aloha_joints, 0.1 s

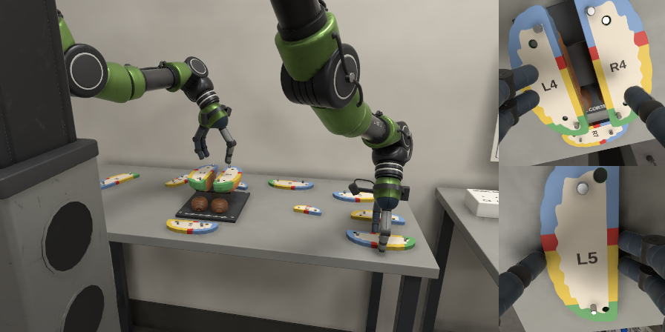R joints 33 27 41 -19 -103 -28, 443 -492 17, 1 0 -100, 100 -5 1, 57, tips 0 -38 145, 12 36 147, -12 37 147. L joints -21 27 64 39 -89 88, 581 -43 149, 6 -1 -100, -38 -93 -1, 70, tips 0 44 145, 12 -43 146, -12 -43 147. Torso joints 778. Base. Camera -372 -348 452, 93 20 -32, 21 -98 0
[-0.364, 0.475, 1.119, 0.686, -1.557, 1.527, 0.55, 0.000, 0.044, 0.145, 0.012, -0.043, 0.146, -0.012, -0.043, 0.147, 0.569, 0.473, 0.720, -0.326, -1.799, -0.490, 0.45, 0.000, -0.038, 0.145, 0.012, 0.036, 0.147, -0.012, 0.037, 0.147, 0.778, 0.000, 0.000, 0.000]

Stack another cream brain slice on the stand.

[-0.296, 0.416, 1.224, 0.615, -1.780, 1.080, 0.58, 0.000, 0.046, 0.145, 0.012, -0.044, 0.146, -0.012, -0.044, 0.147, 0.567, 0.447, 0.784, -0.327, -1.830, -0.499, 0.34, 0.000, -0.032, 0.145, 0.012, 0.032, 0.146, -0.012, 0.033, 0.147, 0.778, 0.000, 0.000, 0.000]
